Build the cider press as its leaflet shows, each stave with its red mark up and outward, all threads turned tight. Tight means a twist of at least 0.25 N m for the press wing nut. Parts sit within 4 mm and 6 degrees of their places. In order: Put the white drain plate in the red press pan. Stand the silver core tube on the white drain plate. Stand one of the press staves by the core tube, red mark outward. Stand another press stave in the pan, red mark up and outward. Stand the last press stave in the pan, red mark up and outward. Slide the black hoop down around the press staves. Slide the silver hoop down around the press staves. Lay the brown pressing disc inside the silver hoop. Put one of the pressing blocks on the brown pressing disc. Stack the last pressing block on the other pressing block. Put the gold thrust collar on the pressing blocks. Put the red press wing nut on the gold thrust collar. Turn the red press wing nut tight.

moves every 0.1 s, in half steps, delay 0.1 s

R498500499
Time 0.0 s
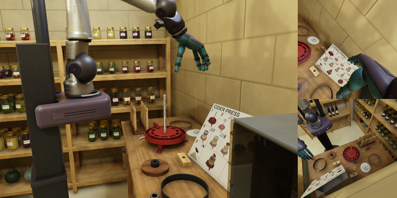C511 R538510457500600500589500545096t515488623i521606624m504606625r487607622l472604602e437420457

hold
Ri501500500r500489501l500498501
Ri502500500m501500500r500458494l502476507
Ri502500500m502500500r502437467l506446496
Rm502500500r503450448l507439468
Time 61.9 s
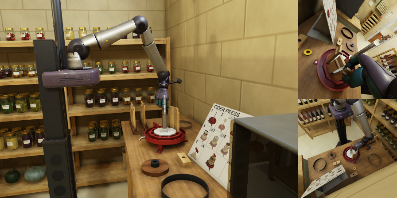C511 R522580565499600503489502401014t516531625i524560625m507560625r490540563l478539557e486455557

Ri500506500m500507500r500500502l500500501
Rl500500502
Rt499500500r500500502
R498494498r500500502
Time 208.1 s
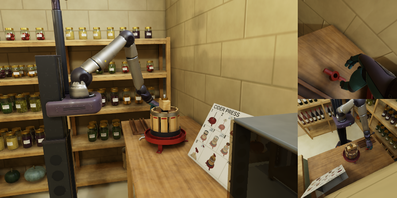C511 R509608616500600499596501527048t515515624i524578626m506578625r490540566l479539560e470476577

R496524502
R498510498
hold
hold
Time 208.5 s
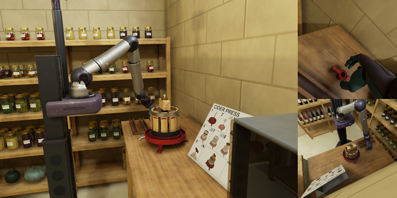C511 R508613617500600500595500530048t515515624i524578626m506578625r490540566l479539560e472479577

hold
R500516498t500505500i500494500m500495500
R500532498502498500500
R500540498t500505500e522538505
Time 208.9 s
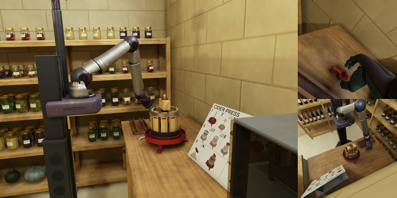C511 R508615617500600500595500530040t515519624i524573626m506574625r490540566l479539560e474481577

R498534496t500503500
R498520496500500498500t500509499i499495499m500496499r500500498l500500498
Rt500504500i500494500m500495500r500500501l500500499
Rt500499500r500500501l500500501
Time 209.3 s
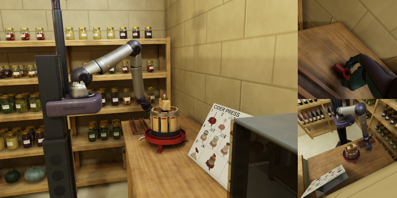C511 R508620617500600500595500531031t515523624i524569625m506570625r490540565l479539559e476485577

Ri500501500m500496500l500500501
Rm500495500
Rt500502500i500497500m500499500
R498498498t500509499i500493499m500497499r500500498l500500499
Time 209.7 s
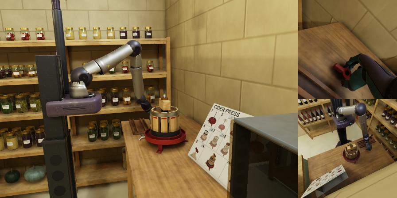C511 R509620617500600500595500531031t515522624i524568626m506567626r490540566l479539560e476485577

Rt500511498i499493499m500496498r500500497l501500497
Rt500508498
R498494498t501509498i499494498r500500497l501500497
R498476496t501511498i499493498m500495498r500500497l501500497
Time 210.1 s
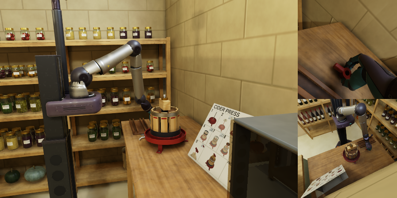C511 R508620617500600500595500531029t515523624i524567625m506567625r490540563l479539556e476485577

R500450492500504500500r500500497
R503416474500516500500t501513497i499493498m499495498r500500497l500500498
R507392456500530500500t502515496i499492498m499494498r500500497l500500498e436404490
R510380436500544500500t502517496i499491498m500493498l500500498e420396488
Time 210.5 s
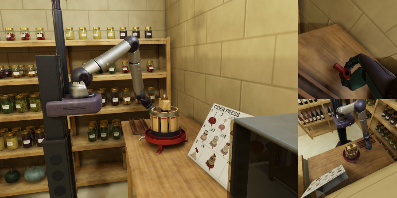C511 R509606612500600500598500520028t515524624i524567625m506567625r491540559l479539553e470475575

R510378424500552500500t502516496r500501498l500501498e414400484
R512380414500558500500
R513384410500560500500r499501499
R513386408500562500500
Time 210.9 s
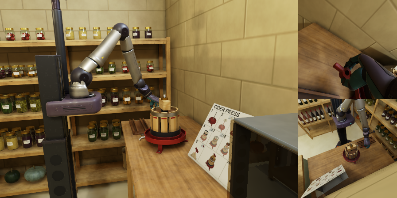C511 R511588600501600500600499490028t516524624i524567626m507566625r490541557l479540552e456458571

R513388406500564502500r499501499l500501499
R513390402500566502500
R513392400498568502500
R513394400498568502500t501516496i498490497r500502499l500501500
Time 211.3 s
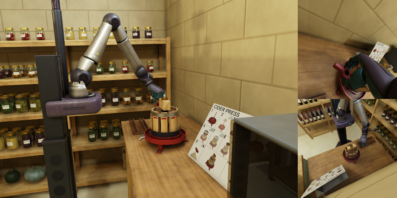C511 R514567582501600500586500448028t516524624i524567626m507566625r490542557l478541551e446448560

R513396400498568502500
R513400398500568500500
R513404398500570500500
R515410398500570500500
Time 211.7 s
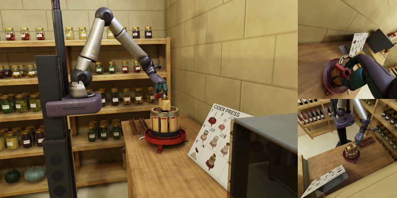C511 R516552567501600500562500421028t516524624i523567625m507566625r490543556l478542551e438443553

R515418398500570502500
R515444404500564502500e511502480
R512470416500556502500
R508500444498538500500
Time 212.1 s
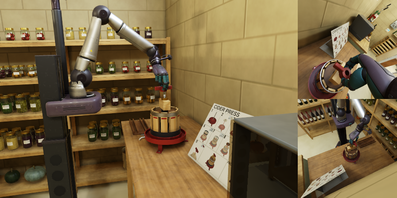C511 R519542550500600501527501404028t516524624i523567625m507566625r490543556l478542551e439443550

R503518470
R498518490
hold
hold
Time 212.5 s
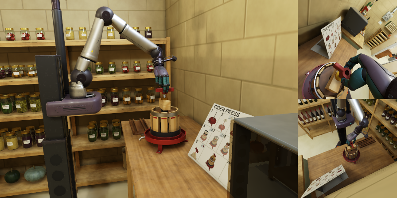C511 R520545547500600500519500402028t516524624i523567625m507566625r490543556l478542551e442444550

hold
R496498498
R496500498500500502500
R496502498
R498504498
R498506498
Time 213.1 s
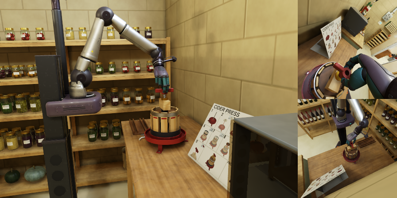C511 R519545547499600499519500402028t516524624i523567625m507566625r490543556l478542551e442444550

R498508498
R498506498
R498504498502502500500
R498502498502512500500
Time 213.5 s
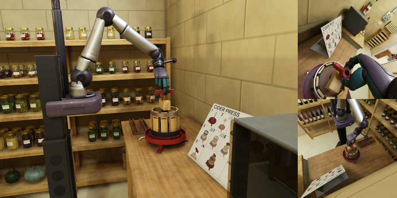C511 R519547547499600499519500402028t515524624i523567625m507566625r490543556l478542551e443445550

R498500498500524500500
R498500498500542500500
R498500500500556500500
R498500500500566500500
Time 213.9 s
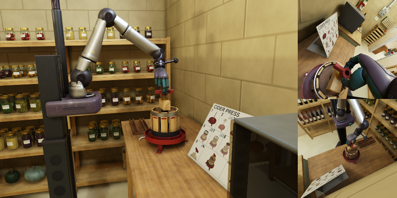C511 R519547547499600500502500400027t515524624i524567625m507566625r490543556l478542551e447447552

R498500500500564500500
R498500500500546500500
hold
hold
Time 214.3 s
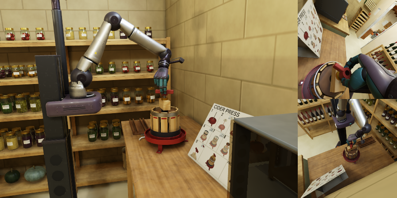C511 R519547547499600500469500405027t514524624i524567625m507566625r490543556l478542551e453450554

hold
R498502498t502512497i499493498m499495498
Rt500504499i500498499m500498499
Rt500499500i500501500m500501500
Rt500497500i500503500m501503500
Rt500495500i500505500m500505500
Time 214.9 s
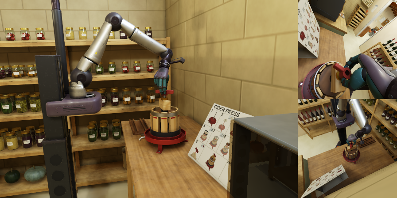C511 R519547547499600500467500405031t514522624i524569625m507568625r490543556l478542551e453451554

Rt501491500i500511500m500511500r500498503l501498503
Rt501494500i500508500m500509500r500499503l500499503
Rt501497500m500505500r500498506l500499504
Rr500499503l500499502
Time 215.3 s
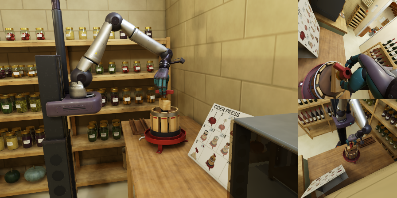C511 R519547547499600500467500405048t515515624i524578625m507578625r490542560l478541554e453451554

Rr500500502l501498504
R498494498r500500502
R498476498
R494454496r500500502l501500502
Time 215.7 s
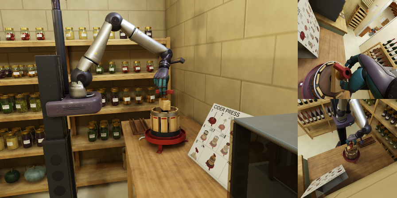C511 R519546547499600500467500405048t515515624i524578625m507578625r490541563l479539558e452450554

R478436489490500502500r500500502
R458432483480500505500r500500502l500500501
R449458481474500509500e476486501
R451488481476500507500r500499501
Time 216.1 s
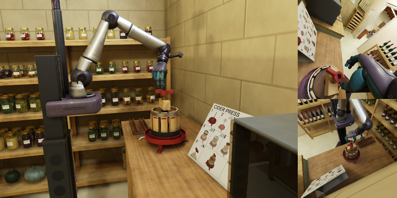C511 R514536545497600491468490406048t515515624i524578625m507578625r490541565l479539559e447447554

R468508485484500506500
R484506492
hold
hold
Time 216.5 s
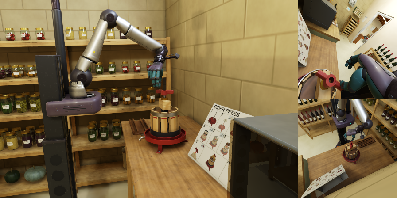C511 R510537543494599484468483407048t515515624i524578625m507578625r490540566l478539559e446447554

hold
Rt504503501i500504500m500501500
R498500498t530518498i501520499m500512503r500499505l501500502
Rt549540486i502540491m499539500r498509535l500500514
Rt547559468i503555476m498559488r493551554l492523541
Rt518566456i502543474m498557476r493595531l482564537
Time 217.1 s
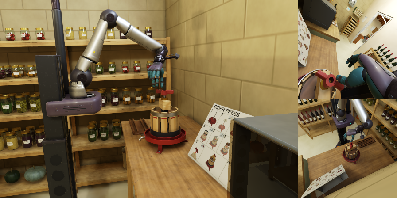C511 R510537543494599484468483407052t565551612i526619617m506617626r488550604l479540579e446447554

Rt489553462i501522482m498535478r493588500l478580508
Rt486529478i500508492m499515487r500550482l487560485
Rt493508495i498499501m500503497l497520488
Rt500492506i493477519m499479515r501494504l501504496
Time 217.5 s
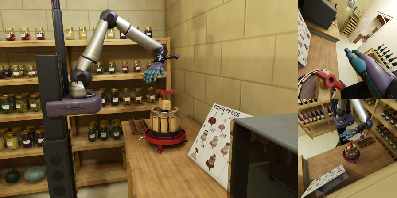C511 R510537543494599484468483407030t560602575i527643598m504652604r482637605l458619589e446447554

Rt494478513i490445530m499431520r502457516l502484510
Rt482465512i493419522m501401488r505415497l511443510
Rt470457501i497430507m503420458r506417460l517424482
Rt470462494m502463456r505450451l514442460
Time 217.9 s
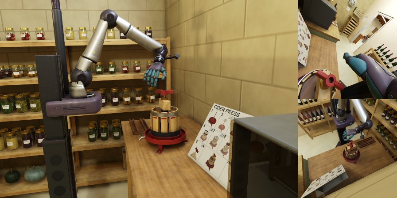C511 R510537543494599484468483407000t542569588i516563628m505551600r488553602l468560598e446447554

Rt481478494i501486497m501492479l510479462
Rt491490497
Rt496498497i500497499m500500495r500500494l501500495
R498510498t498498498i500497499
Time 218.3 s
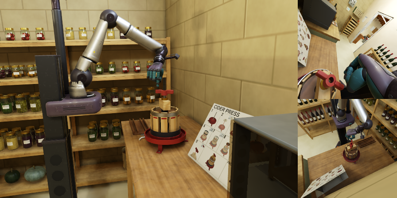C511 R510537543494599484468483407000t523545583i517550625m506544579r490540571l478539561e446447554

R496532498
R496546498t499499499
R498548496
R496536504t500500499
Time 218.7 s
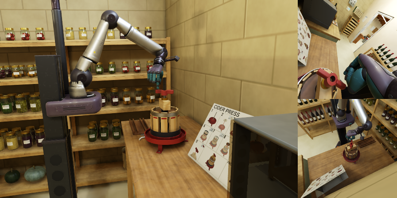C511 R510543543494599484468483407000t521544581i517548625m506544575r490540567l478539559e449448556

R491520518
R497508540500500500500
R510500564
R534500569
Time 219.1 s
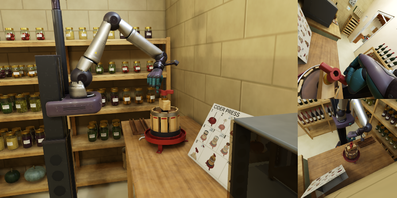C511 R510546547494599484468483407000t521544580i517548624m506544575r490540567l478539559e451450558

R560502560
R579502528
R586502492
R573500456i501497499e544534487
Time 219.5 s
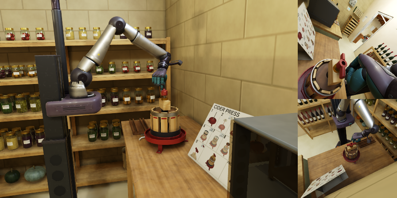C511 R520547556494598483468482407000t521544580i517549625m506544575r490540567l478539559e460458563

R550500425e529516473
R514500412e505494464
R477500411
R444500430
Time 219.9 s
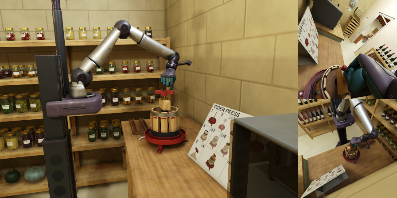C511 R528547545494598484468483407000t521544580i518545624m506544575r490540567l478539559e462458558

R419500458i499502501
R412500493
R417500532
R440500562i499502501
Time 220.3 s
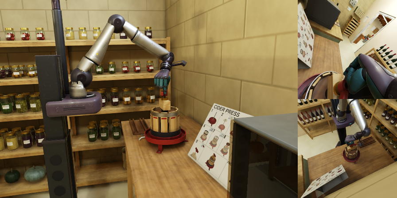C511 R514547540495599484468483407000t521544580i517546624m506544575r490540567l478539559e453451556

R472502583
R510502584i499502500
R544502573
R571500544i499501500e555546522
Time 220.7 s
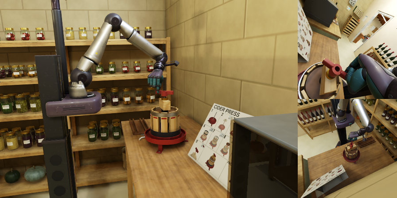C511 R512547552494598483468483407000t521544580i517551625m506544575r490540567l478539559e454453561

R584500510i500497499e558548510
R581500472i500495499e552540493
R564502438
R532502417i500497499
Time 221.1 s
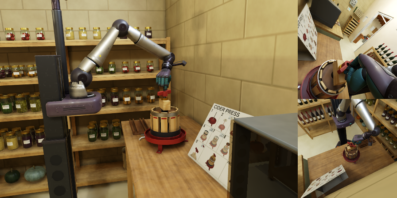C511 R526547554494598484468482407000t521544580i517549625m506544575r490540567l478539559e463460561

R495500408
R458500419
R430500442i499500500
R415500478
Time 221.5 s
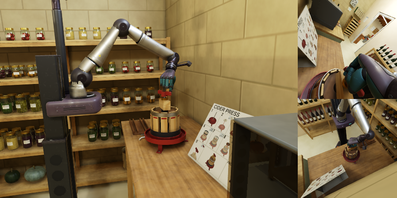C511 R525548540494599484468483407000t521544580i518545623m506544575r490540567l478539559e459455556

R412500515i500501500
R429500550i499503501
R454500575
R492500584i500501500e511514526
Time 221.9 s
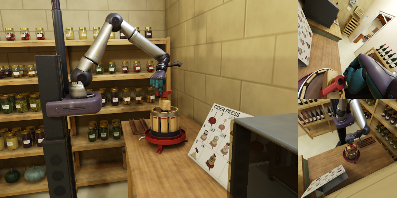C511 R510548545495599484468483407000t521544580i517548624m506544575r490540567l478539559e451450558

R528502581e535530529
R560502560e551542525
R581502528
R584500490
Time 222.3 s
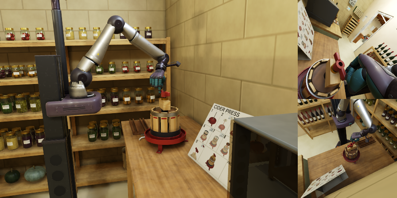C511 R516548556494598483468482407000t521544580i517549624m506544575r490540567l478539559e458456562

R573500452i500496499
R548500425
R513502410i501495498
R476502413i501495498
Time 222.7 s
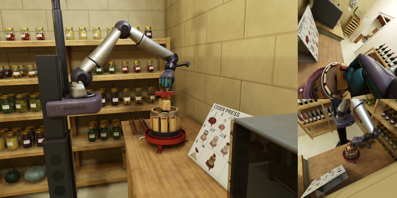C511 R528549547494598484468483407000t521544580i518542622m506544575r490540567l478539559e463460560

R442500428
R419500460e451456477
R410500495e448460487
R419500534
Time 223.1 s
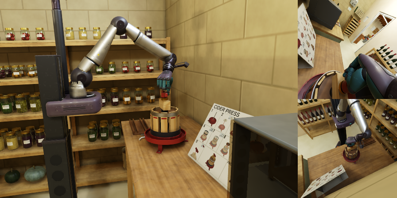C511 R517549538495599484468483407000t521544580i519539621m506544575r490540567l478539559e456453555

R440500566
R474500583i500501500
R512500586i499501500
R546502571i499501500
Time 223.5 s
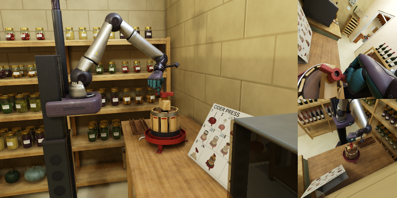C511 R511549551495598484468483407000t521544580i518543622m506544575r490540567l478539559e453452559

R573502544
R584502506
R581500468
R562500438i500498499e537524479
